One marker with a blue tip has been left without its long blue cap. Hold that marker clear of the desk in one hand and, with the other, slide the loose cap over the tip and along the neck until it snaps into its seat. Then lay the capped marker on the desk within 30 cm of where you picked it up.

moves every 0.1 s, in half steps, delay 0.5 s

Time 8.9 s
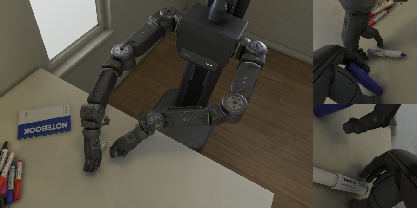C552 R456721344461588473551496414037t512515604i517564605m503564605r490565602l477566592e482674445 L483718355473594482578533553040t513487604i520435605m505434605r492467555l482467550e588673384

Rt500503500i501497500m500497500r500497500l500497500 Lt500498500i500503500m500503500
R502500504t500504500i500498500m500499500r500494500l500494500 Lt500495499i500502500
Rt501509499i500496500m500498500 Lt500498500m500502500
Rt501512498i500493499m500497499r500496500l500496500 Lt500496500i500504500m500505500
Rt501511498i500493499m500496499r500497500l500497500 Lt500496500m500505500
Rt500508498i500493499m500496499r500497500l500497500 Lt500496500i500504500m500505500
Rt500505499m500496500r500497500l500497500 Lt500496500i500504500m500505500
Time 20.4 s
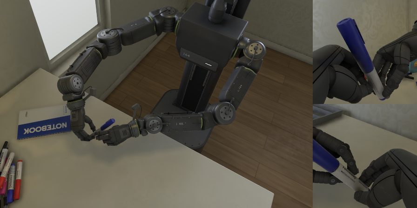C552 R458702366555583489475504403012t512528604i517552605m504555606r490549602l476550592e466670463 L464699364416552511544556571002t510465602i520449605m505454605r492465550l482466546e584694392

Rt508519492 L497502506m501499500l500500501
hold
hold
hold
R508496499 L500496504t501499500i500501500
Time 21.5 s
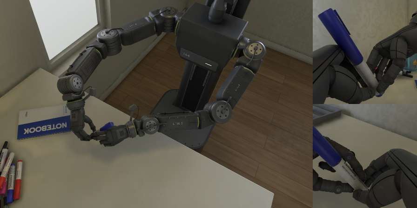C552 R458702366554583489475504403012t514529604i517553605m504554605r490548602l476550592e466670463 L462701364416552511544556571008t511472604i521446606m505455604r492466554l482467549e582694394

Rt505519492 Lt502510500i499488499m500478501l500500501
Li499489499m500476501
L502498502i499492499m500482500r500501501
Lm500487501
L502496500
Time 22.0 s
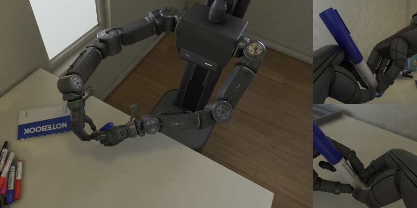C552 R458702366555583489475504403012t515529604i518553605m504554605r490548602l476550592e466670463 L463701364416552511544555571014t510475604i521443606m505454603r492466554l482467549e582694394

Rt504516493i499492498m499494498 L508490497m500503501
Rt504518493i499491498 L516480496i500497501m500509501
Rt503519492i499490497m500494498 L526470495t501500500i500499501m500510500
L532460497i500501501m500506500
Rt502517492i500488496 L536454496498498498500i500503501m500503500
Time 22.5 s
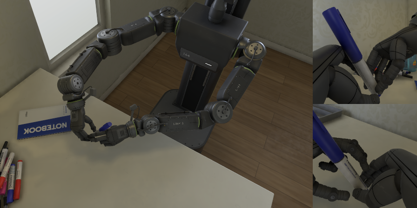C552 R459702365555583489475504403012t515530603i518554605m504555606r490548602l476550592e466670463 L462701364415552512544556571042t512484604i520433604m505427604r492466555l482467550e582694394

Rt500511496i500490497m500497499 L536452498498498496500
Rt500513495 L532452501493498489500i500504500
Rt500515494i500489497 L525456506490496479500i501504500
Rt501517492i500488496m501496498 L515464511485492471500
L505474514482492466500i501503500e490424485
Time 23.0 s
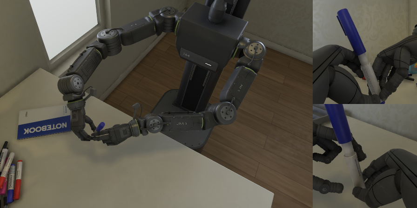C552 R459702365555583489475504403010t517532603i517555606m503553605r490548602l476550592e466670463 L467694363416552511544556571039t513485604i519431605m505436605r492467555l482467550e588691389

L497486514483492468500t500495500i500503500m500503500e479434494
Rt502514494i499490497 L493496513485494473500t500500501m501500500
Rt501510496i499490497m500497499 L491506509492496483500t500501500
L490512505i500500499m500499500
L494510505i500499500
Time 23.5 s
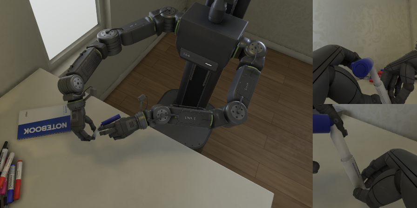C552 R459702365554583489475504403010t515531603i518555606m503554605r490548602l476550592e466670463 L472686363423564504548554568036t513485604i520435606m505437605r492467555l482467550e591680384

Li500499500
hold
hold
L519494508
L534492515
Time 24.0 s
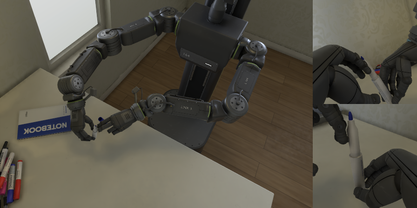C552 R459702365555583489475504403010t515532603i518556606m503553605r490548602l476550592e466670463 L470687365434575496554552566035t513484604i520438605m506437605r492467555l482467550e587674384

L542490514497508494500
Rt500510497 L541490510495516486500
R504496502496496504500 L543490506492524479500
R504496502495492511500 L546490501489528475500
R506494501494486517500e504500496 L554490497489532473500e543426484
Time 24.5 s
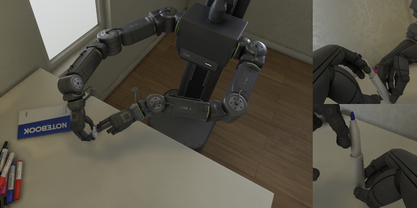C552 R459702365555583489475504403010t515532603i518556606m503553605r490548602l476550592e466670463 L471687366434575496554552566036t513485604i520437605m505437605r492467555l482467550e590675383

R510494501492482521500e502492498 L559490492489532473500
R516492500488478525500 L567490483489532473500
R520492498487476527500 L572492479489532471500
R524492498485474530500 L580496472491534471500
R528494497485472532500 L587498467491534471500
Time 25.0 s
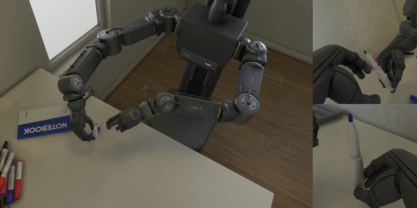C552 R459702365552585489478501403010t514532603i518555606m503553605r490548602l476550592e466670463 L481686367444583500570547554036t513485604i520437605m505437605r492467555l482467550e599664379

R532496497485472532500 L594502458491534473500
R536496494485472532500 L602504452489534473500
R540496494485472532500 L607508445489534473500
R542498494485472532500t500511495m500498500 L609510443491532473500e538506498
R544498496485472532500 L605512441492528477500e532502499
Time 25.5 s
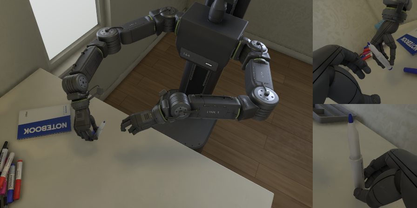C552 R462701365535593489496489401010t514532603i518555606m503553605r490548602l476550592e465669465 L497685363464593504589533530036t513485604i520437605m505437605r492467555l482467550e609655377

R544500496485472532500 L597512444492524479500
R546500493485472532500 L586512451494518482500
R548502493485472532500 L568510461496514484500
R550504493485472532500e504498496 L544508475497508490500
R550506495485472532500
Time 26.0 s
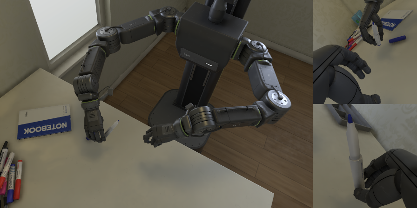C552 R469701363514598483522480404010t514532603i518555606m503553605r490548602l476550592e464669466 L521687351485599503599515504036t513485604i520437605m505437605r492467555l482467550e620657376

R548506493485472532500
R548508493485470530500
R546508493485470530500 L500498502
R546510495485472532500
R544512496485472532500
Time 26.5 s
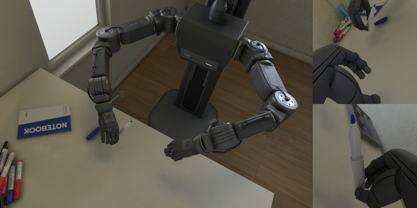C552 R479702361494596473548479415010t513532602i518555606m503553605r490548602l476550592e464669466 L536689341495600501600505492036t513485604i520437605m505437605r492467555l482467550e623658376

R542514496485472532500
R540516496487472531500
R536518496485472532500
R534520499485472532500t502510497i499489497
R530522499485472530500e505506493
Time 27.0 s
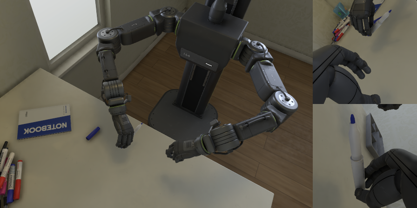C552 R489704358478588459570485430010t513532602i518555606m503553605r490548602l476550592e465670464 L537689341496600500600504492036t513485604i520437605m505437605r492467555l482467550e623658376

R524520500487476527500
R518520500488480523500
R516528500494486517500
R514534499497492508500
R510526499
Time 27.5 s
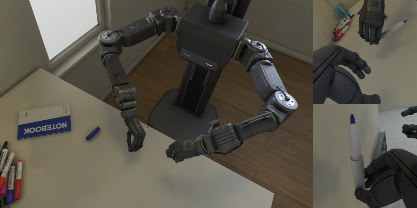C552 R496708356468576443586497449010t513532603i517555606m503553605r490548602l476550592e467672462 L537689341496600500600504492036t513485604i520437605m505437605r492467555l482467550e623658376

hold
hold
hold
hold
hold
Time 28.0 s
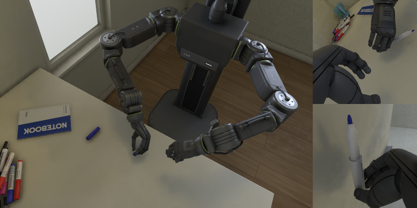C552 R500714355466568435591507460010t514531603i517555606m503553605r490548602l476550592e468675461 L537689341496600500600504492036t513485604i520437605m505437605r492467555l482467550e623658376

R500500502
R498500502 L498500502
hold
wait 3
Lt500502501i500496501m500498501r500500501
Lt500510501i499489501m500492501r500501511l501502504
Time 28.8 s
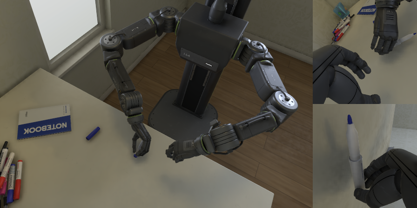C552 R500715355466568435591507460010t514531603i517555606m503553605r490548602l476550592e468675461 L536689341496600500600504492036t513485604i520437605m505437605r492467555l482467550e623658376

Lt500519501i498480500m499484502r498491533l501499522
Lt500521499i498480498m498479500r497466545l497480539
Lt500517497i498487498r496446535l493450533
Lt500509498i499493498m499488498r499457516l492449516
Lr501476501l497463498
Lr501489498l500486495
Lt500499501i500503501m500501500r500497499l501500500
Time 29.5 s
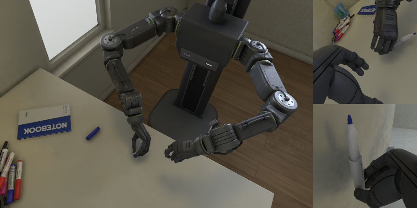C552 R500715355466568435591507460010t514531603i517555606m503553605r490548602l476550592e468675461 L536689341496600500600504492069t513502606i518418606m504422607r490460588l483467572e623658376

R502506504 Lt500493501i500511501m500508500r500505499l501508503
R502518504t500511496 Lt500488501i500515501m500512500r500511500l501510504
R500524504 Lt500487501i500512500m500512500r500511500l500509503
R500522502 Li500511500m500512500r500512500l500509501
R500516502 Li500511500m500512500r500511500
